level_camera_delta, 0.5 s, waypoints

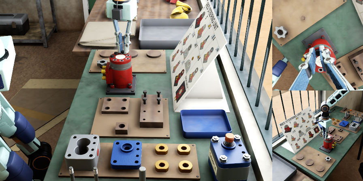R -61 559 1192, -1 100 0, 93 0 -36, 12. Base. Camera 1527, -1 53 85, 100 2 0

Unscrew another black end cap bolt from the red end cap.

R504500497500584500515 B500500500
